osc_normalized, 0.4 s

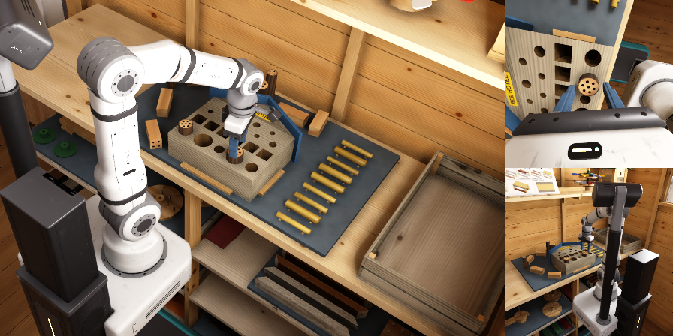R 381 -72 1030, 1 1 -100, -96 -27 -2, 53. Base. Camera -523 -658 2049, 60 36 -71, 58 -81 9

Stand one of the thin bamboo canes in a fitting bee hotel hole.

[-0.043, -0.421, -0.010, 0.315, 0.054, -0.095, 0.43, 0.000, 0.000, 0.000]
